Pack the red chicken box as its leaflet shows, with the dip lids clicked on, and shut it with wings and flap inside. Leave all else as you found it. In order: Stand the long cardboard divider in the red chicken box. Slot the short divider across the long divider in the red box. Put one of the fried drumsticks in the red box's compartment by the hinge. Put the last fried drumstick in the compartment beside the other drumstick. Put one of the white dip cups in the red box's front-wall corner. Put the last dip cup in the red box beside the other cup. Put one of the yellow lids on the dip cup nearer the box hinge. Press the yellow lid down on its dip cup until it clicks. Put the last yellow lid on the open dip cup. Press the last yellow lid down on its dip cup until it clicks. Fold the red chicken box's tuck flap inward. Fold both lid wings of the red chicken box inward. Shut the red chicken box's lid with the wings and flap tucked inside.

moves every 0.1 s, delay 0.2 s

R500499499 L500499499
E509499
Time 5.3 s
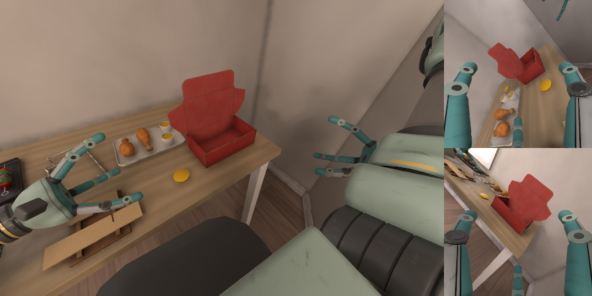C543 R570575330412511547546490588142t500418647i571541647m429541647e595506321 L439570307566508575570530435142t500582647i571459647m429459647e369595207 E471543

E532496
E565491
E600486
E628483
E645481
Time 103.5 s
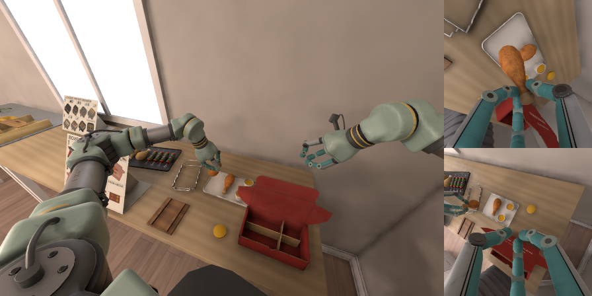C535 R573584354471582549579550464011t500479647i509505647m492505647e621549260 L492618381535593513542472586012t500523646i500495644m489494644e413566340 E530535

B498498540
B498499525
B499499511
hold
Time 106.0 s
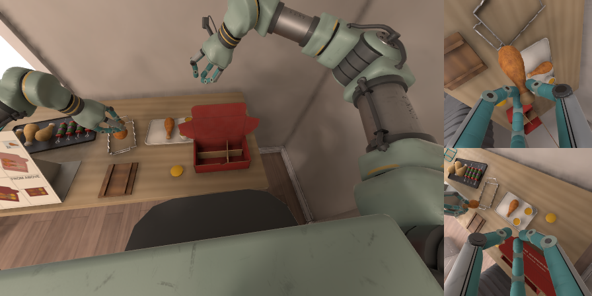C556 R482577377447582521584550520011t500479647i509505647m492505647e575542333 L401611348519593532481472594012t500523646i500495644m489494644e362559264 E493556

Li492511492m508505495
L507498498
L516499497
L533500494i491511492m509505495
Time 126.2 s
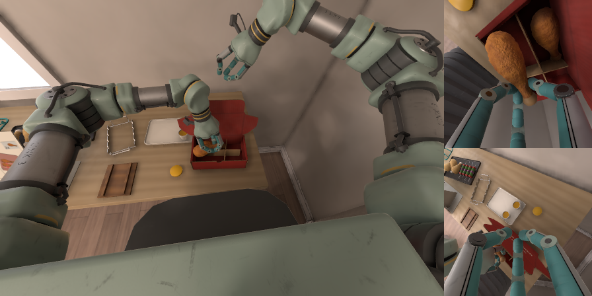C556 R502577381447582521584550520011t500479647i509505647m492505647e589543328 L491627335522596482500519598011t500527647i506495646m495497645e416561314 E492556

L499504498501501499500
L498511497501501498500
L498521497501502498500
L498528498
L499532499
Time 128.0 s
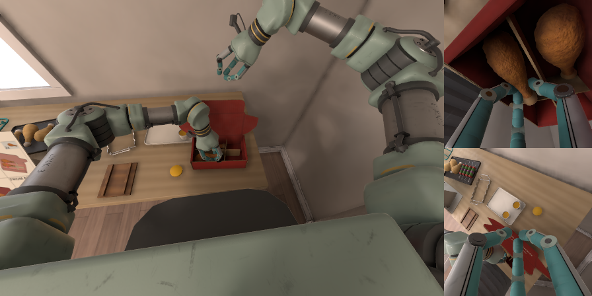C556 R502577381447582521584550520011t500479647i509505647m492505647e589543328 L491645335524596482502518598011t500527647i506495646m495497645e416573312 E492556

Lt500506499
Lt500506498i505499500
Lt500503499i502500500m499499500
Lt500499501
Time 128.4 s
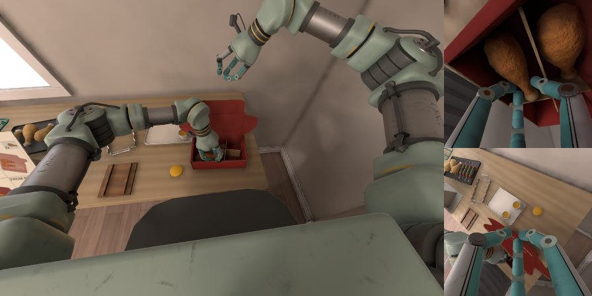C556 R502577381447582521584550520011t500479647i509505647m492505647e589543328 L491645335524596482502518598021t500534646i510494647m491495647e416573312 E492556

Lt500497501i499500500
Lt500497501
Lt500498500
hold
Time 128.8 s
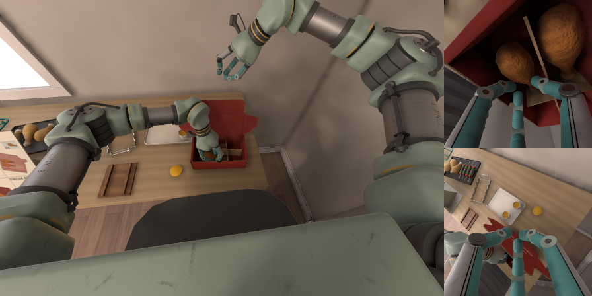C556 R502577381447582521584550520011t500479647i509505647m492505647e589543328 L491645335524596482502518598022t500533647i511494647m490494647e416573312 E492556

hold
L499496499t500490500i509495500m491495500
L499491498
L499480498t500491500
L499468498
L500454498501501499500t500499500
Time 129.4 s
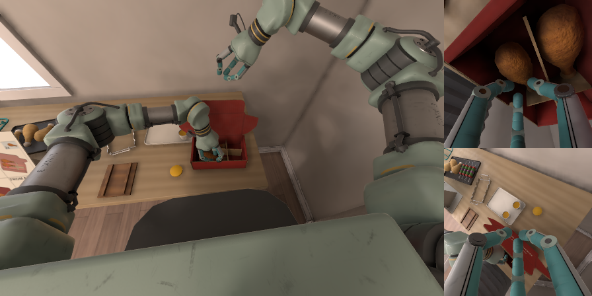C556 R502577381447582521584550520011t500479647i509505647m492505647e589543328 L491645335524596482502518598025t500525647i516491646m484491646e416573312 E492556

L500446497501503499500
L501447494503508498500
L501456490504515497500
L502470486507523496500
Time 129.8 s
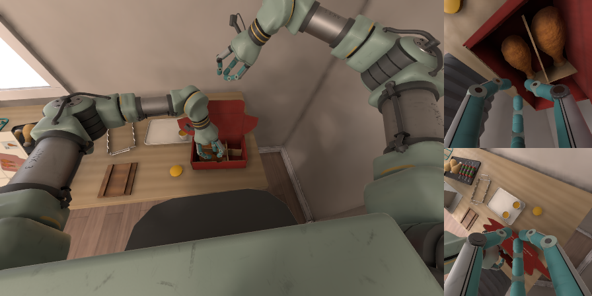C556 R502577381447582521584550520011t500479647i509505647m492505647e589543328 L491633335524596483503517599028t500522647i519489647m481489647e414565313 E492556

L503481482509530495500
L504489480510534494500
L503492479511536494500
L503493479511537494500
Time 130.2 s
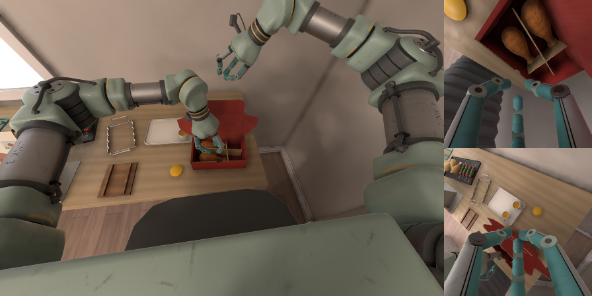C556 R502577381447582521584550520011t500479647i509505647m492505647e589543328 L492621331524596484525510596028t500522647i519489647m481489647e413557314 E492556

L502493479511537494500
L501492482511537494500
L499492486511537494500
L497493493511537495500
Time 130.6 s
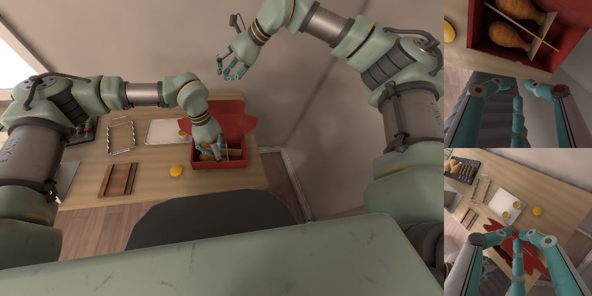C556 R502577381447582521584550520011t500479647i509505647m492505647e589543328 L493619325524596486561496579028t500522647i519489647m481489647e412555314 E492556

L494495500511537495500
L493496508512537495500
L492498513512537495500
L492499516512537496500
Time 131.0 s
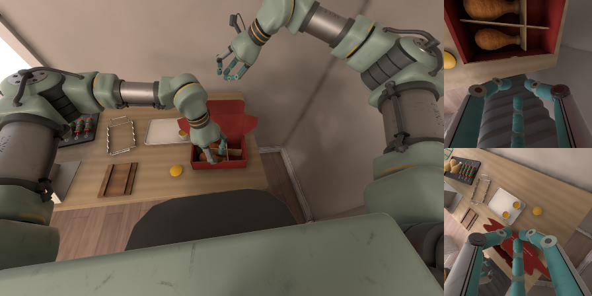C556 R502577381447582521584550520011t500479647i509505647m492505647e589543328 L493617322524596488587484546028t500522647i519489647m481489647e410551313 E492556

L493501517512538496500
L494502518512538496500
L495503518512538496500
L495503519512537496500
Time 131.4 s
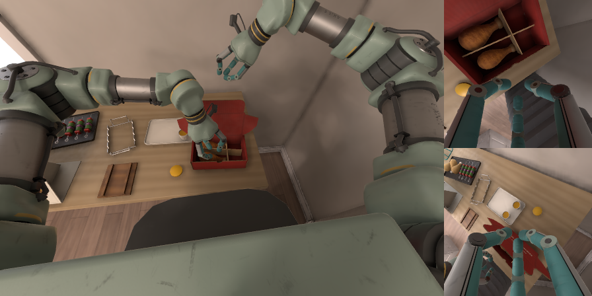C556 R502577381447582521584550520011t500479647i509505647m492505647e589543328 L490617327525596491597476505028t500522647i519489647m481489647e409548313 E492556

L495503518512537497500
L496504518512537497500
L497504518512538497500
L498506518512538498500
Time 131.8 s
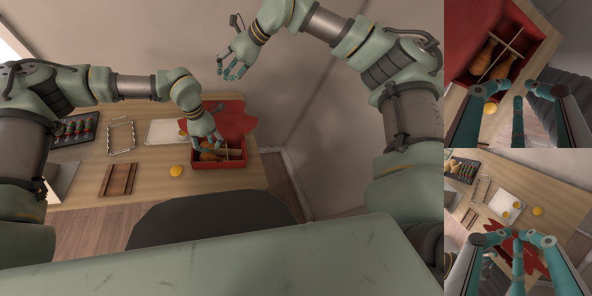C556 R502577381447582521584550520011t500479647i509505647m492505647e589543328 L488618334525596493589474462028t500522647i519489647m481489647e409547313 E492556

L498507518512537498500
L500507517512537498500
L501508516512537498500
L503509515512538498500
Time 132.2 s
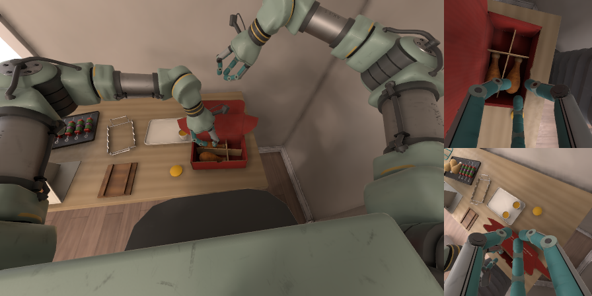C556 R502577381447582521584550520011t500479647i509505647m492505647e589543328 L488621340525597495564479426028t500522647i519489647m481489647e411547313 E492556

L504511513512537498500
L505514511511535499500
L506519509510531499500
L505525505508524499500
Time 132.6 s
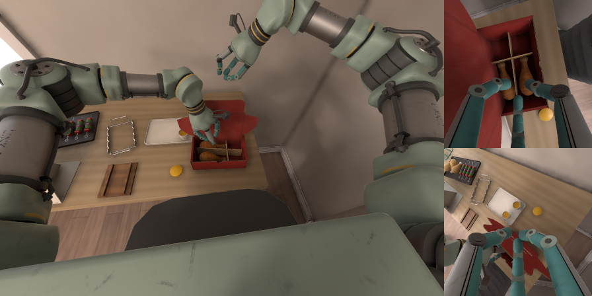C556 R502577381447582521584550520011t500479647i509505647m492505647e589543328 L488624346525597497528489405028t500522647i519489647m481489647e414548314 E492556

L504529503506516499500
L502527501
L501521499502504500500
L499513498
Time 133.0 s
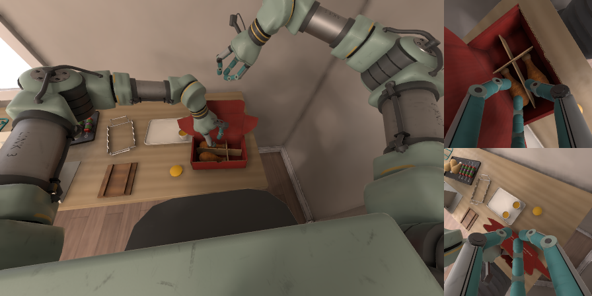C556 R502577381447582521584550520011t500479647i509505647m492505647e589543328 L490631348526597498499499400028t500522647i519489647m481489647e417552315 E492556

L499506498
hold
hold
hold
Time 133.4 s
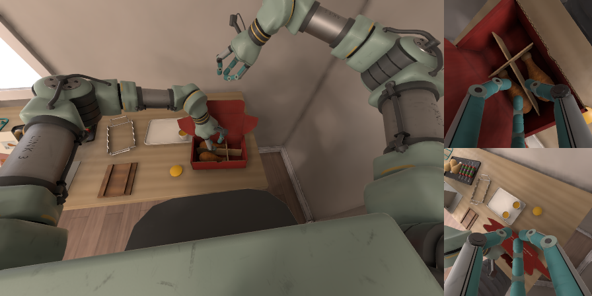C556 R502577381447582521584550520011t500479647i509505647m492505647e589543328 L491637348526597499495500400028t500522647i519489647m481489647e418556316 E492556

L499502499
L499506500
L499512500500499500500
L499516500
L499517499
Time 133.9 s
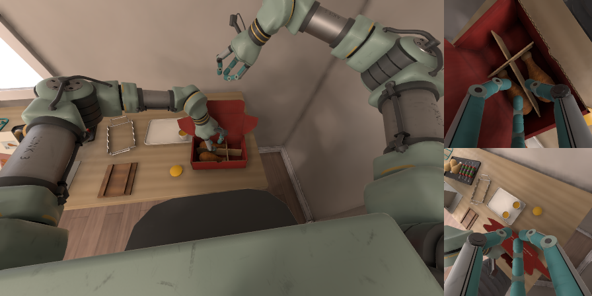C556 R502577381447582521584550520011t500479647i509505647m492505647e589543328 L490639349526597499495500400028t500522647i519489647m481489647e418557316 E492556

L499515498
L500511497
L499508497
Lm497498501
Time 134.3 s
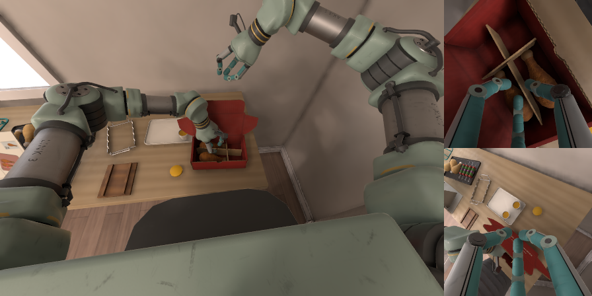C556 R502577381447582521584550520011t500479647i509505647m492505647e589543328 L490644349526597499496500400026t500522647i519489647m483491646e419560316 E492556

hold
Lm495498502
Lm494497502
Lm494497503
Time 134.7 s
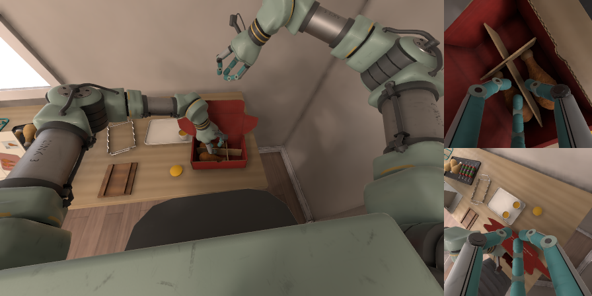C556 R502577381447582521584550520011t500479647i509505647m492505647e589544329 L490645349525597500496501400025t500522647i519489647m484491645e419561316 E492556

Lm493496503
Lt500495500i496502500m500500502
Lm501501501
Lt500495500i496502500m502501501
Lt500495500i495502500m502502501
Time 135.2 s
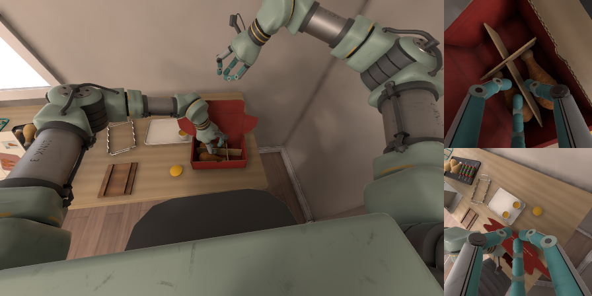C556 R502577381447582521584550520011t500479647i509505647m492505647e589544329 L490645349525597500496501400022t500519647i518490647m485491646e419561316 E492556

Lt500495500i496502500m501502501
Lt500495500i496503500m502502501
Lt500495500i496503500m502502501
Lt500495500i495503500m502501501
